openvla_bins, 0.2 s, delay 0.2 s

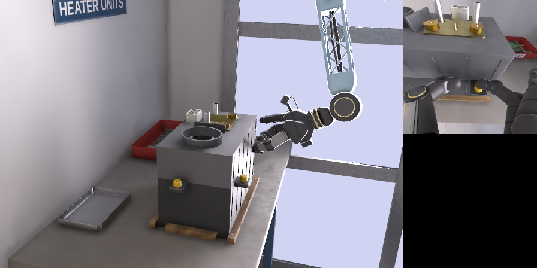R 170 27 1285, -83 37 41, 29 -34 89, 32, tips 0 -30 159, 30 124 157, 0 26 160, -30 124 157. Base. Camera 651, 2 -94 -35

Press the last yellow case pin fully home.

128 131 129 128 128 128 51 128 128 128 128 128 128 128 128 128 128 128 128 128 128 128
